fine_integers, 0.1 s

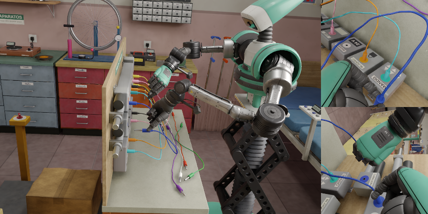R 529 159 1142, 65 -1 -76, 2 100 0, 16, tips 16 25 125, 15 69 125, 6 43 71, -10 41 63, -21 39 57. L 529 317 1051, 66 39 -65, -2 86 50, 3, tips 15 -33 125, 16 -57 126, 7 -45 65, -10 -43 57, -22 -42 52. Base. Camera 561 1454 1590, -6 -93 -36, -100 4 6
52924,15898,114155,265,24278,-105,1618,1596,2507,12453,1549,6944,12530,623,4307,7127,-972,4061,6344,-2144,3911,5656,52919,31657,105113,2184,23513,6439,346,1523,-3267,12488,1624,-5747,12645,663,-4479,6451,-986,-4272,5702,-2214,-4159,5178,0,0,0

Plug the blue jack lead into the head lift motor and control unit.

49933,11660,113709,650,24359,-371,1628,1519,2516,12446,1462,6883,12518,619,4333,7353,-977,4016,6598,-2105,3947,5793,54045,28855,105074,2286,23493,6396,0,1659,-4255,12209,1774,-4683,12310,662,-4478,6373,-1064,-4251,5626,-2185,-4157,5185,0,0,0
